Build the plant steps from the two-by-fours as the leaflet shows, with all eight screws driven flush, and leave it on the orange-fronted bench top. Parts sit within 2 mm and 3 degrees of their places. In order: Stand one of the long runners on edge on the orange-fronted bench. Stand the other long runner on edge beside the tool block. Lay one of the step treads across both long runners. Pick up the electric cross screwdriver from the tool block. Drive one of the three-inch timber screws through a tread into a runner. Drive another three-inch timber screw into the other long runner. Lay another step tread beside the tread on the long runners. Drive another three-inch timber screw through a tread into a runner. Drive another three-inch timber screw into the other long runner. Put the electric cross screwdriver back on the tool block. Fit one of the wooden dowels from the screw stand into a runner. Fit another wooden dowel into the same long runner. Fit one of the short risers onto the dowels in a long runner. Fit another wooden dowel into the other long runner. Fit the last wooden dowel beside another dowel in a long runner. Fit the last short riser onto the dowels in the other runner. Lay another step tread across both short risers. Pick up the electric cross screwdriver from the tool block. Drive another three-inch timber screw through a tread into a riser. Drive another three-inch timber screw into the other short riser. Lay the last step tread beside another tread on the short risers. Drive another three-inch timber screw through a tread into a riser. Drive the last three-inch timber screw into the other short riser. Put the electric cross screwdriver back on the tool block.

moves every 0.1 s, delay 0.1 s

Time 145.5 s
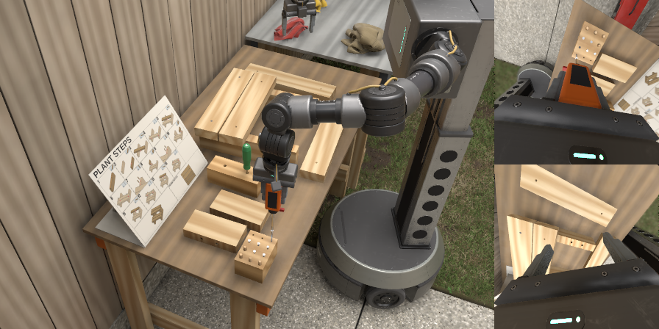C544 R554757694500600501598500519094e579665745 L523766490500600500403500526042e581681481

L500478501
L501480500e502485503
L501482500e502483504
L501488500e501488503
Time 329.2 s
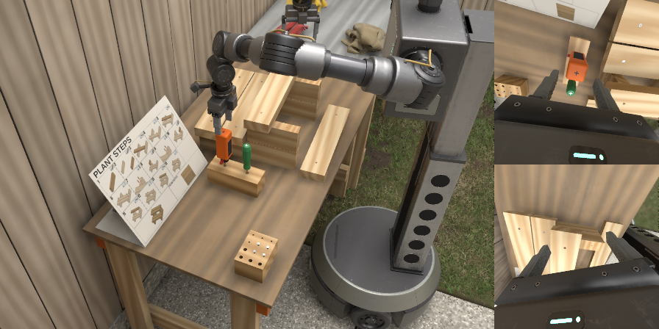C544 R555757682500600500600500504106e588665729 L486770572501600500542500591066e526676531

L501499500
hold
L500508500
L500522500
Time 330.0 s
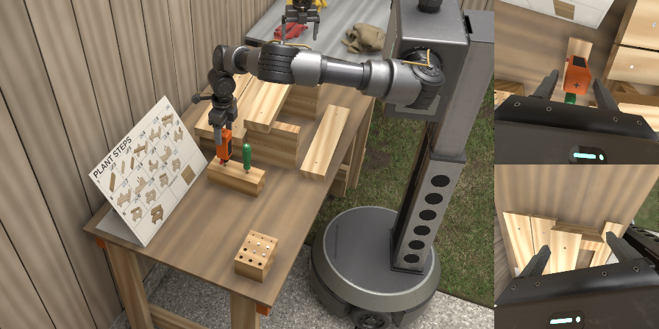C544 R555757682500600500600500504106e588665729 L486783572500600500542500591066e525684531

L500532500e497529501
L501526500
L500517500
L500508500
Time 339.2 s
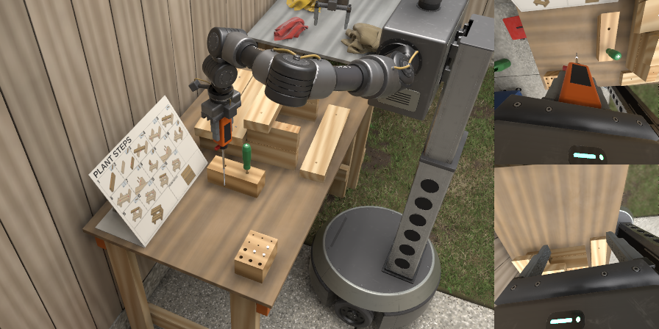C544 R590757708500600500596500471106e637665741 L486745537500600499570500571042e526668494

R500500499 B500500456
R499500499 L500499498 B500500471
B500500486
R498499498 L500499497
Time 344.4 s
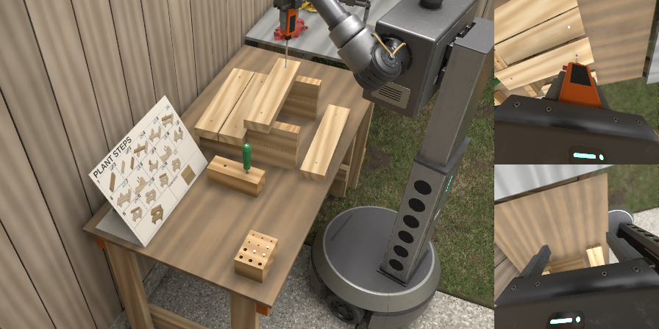C544 R607756715500600500591500458106e658665740 L542735668500600500579500561042e537649607

hold
hold
hold
hold
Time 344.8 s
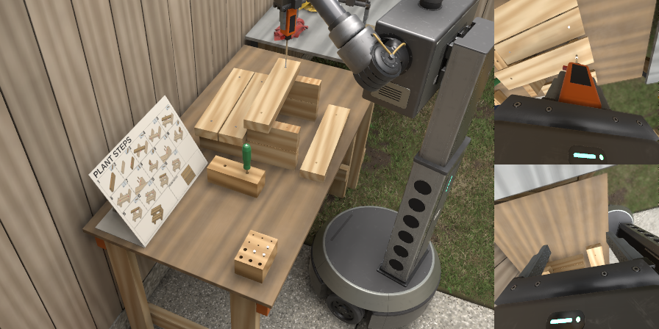C544 R607757715500600500591500458106e658665740 L542735668500600500579500561042e537649607

hold
hold
hold
hold
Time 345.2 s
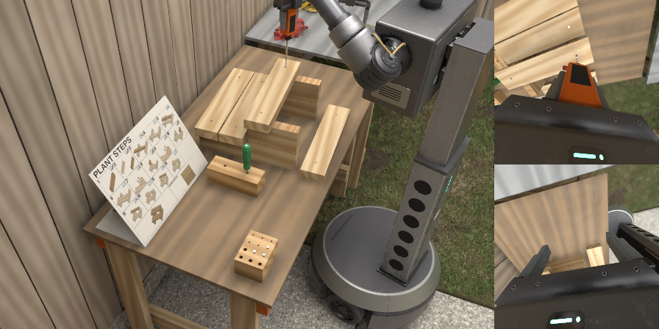C544 R607757715500600500591500458106e658665740 L542735668500600500579500561042e537649607

hold
hold
L500505499
L500508499
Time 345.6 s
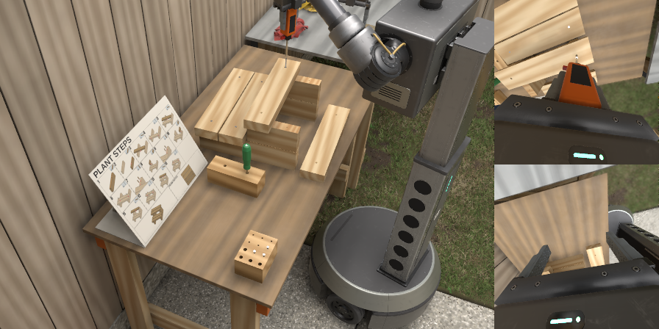C544 R607757715500600500591500458106e658665740 L542735668500600500579500561042e537649607

L500510499
L500513500
L499516500
L498517500
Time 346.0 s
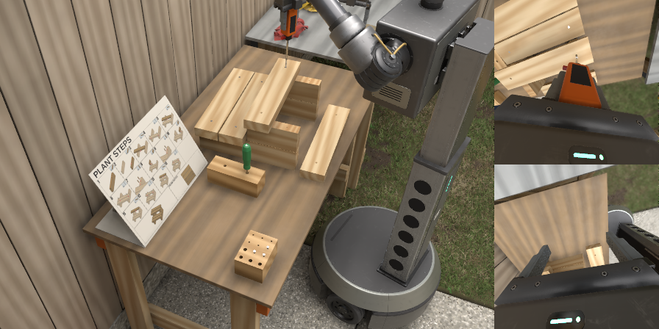C544 R607756714500600500591500458106e658665741 L543735668500600500579500561042e536650607

L498518500
hold
L498518500
L498518500
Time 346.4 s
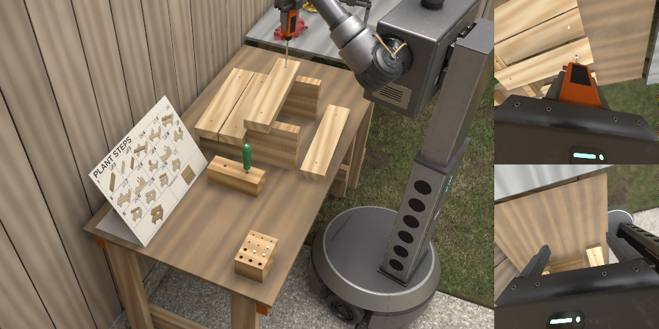C544 R607756714500600500591501458106e658665741 L543736668499600500579500562042e536650607

L498518500
L498518501
L498518501
L498518501
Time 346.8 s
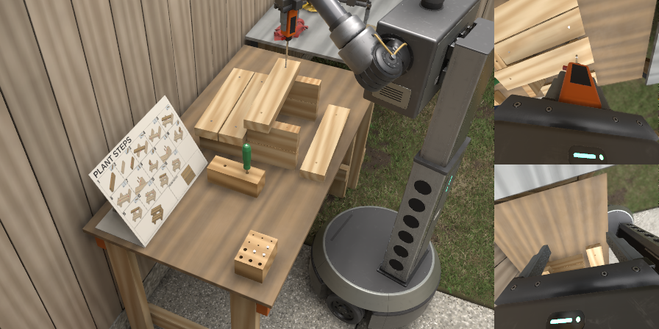C544 R607756714500600500591501458106e658665741 L543736668499600500579500562042e536650607

L498518500
L498518500
L498518500
L498519501
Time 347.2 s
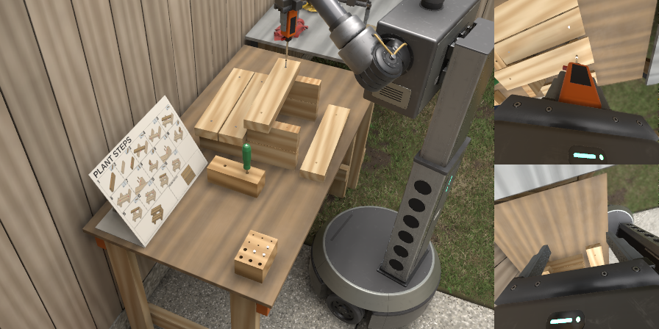C544 R607756714500600500591501458106e658665741 L543737668499600500579500562042e536650607

hold
hold
hold
L499518500
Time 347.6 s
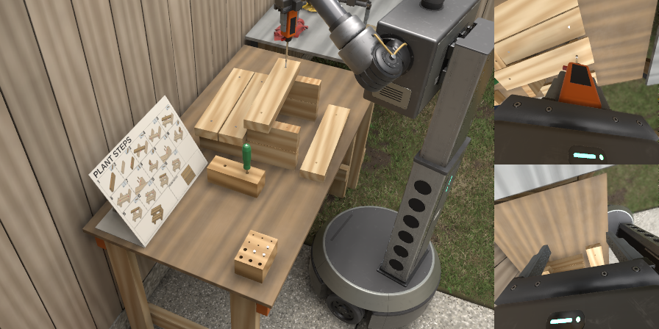C544 R607756714500600500591501458106e658665740 L543737668499600500579501562042e536651608

L499519500
hold
hold
L498518501
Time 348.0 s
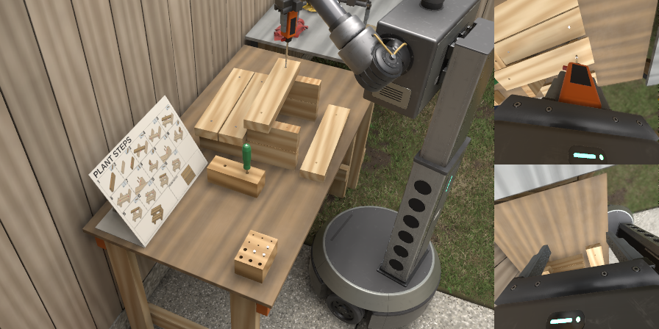C544 R607756714500600500591501458106e658665740 L543737668499600500578501562042e536651608

L498518501
L498519501
hold
hold
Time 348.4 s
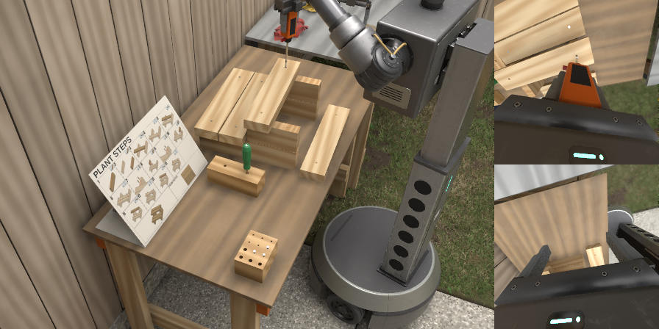C544 R607756714500600500591501458106e658665740 L543738668499600500578501562042e536651608

hold
L498519501
hold
L499519500
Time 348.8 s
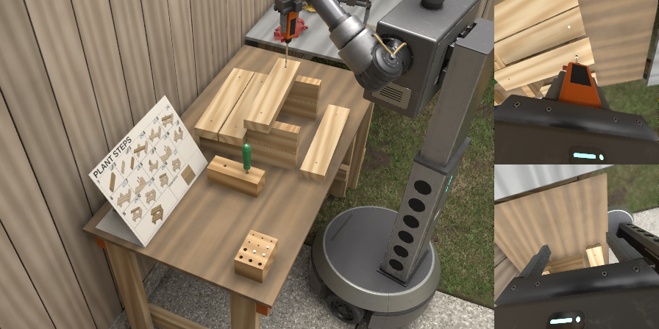C544 R607756714500600500591501458106e658665740 L543738668499600500578501562042e536652608

hold
hold
L498519501
L498519501
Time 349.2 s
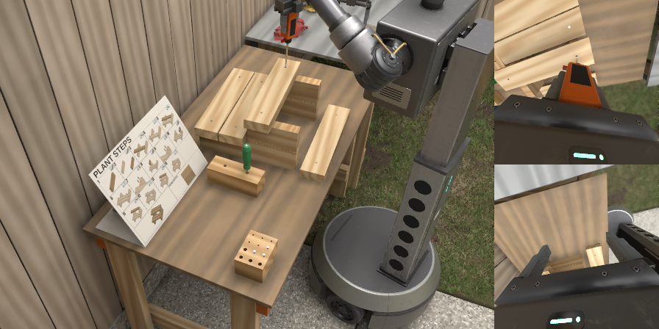C544 R607756714500600500591501458106e658665740 L543739668499600500578501562042e535652608

hold
L499519500
hold
L498519501
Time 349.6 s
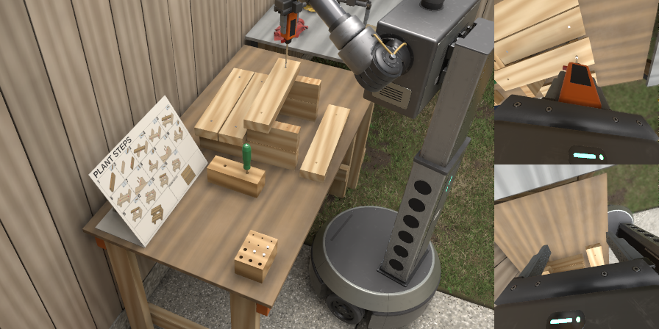C544 R607756714500600500591501458106e658665740 L543739668499600500578501562042e535652608

L498519501
L498520501
hold
hold
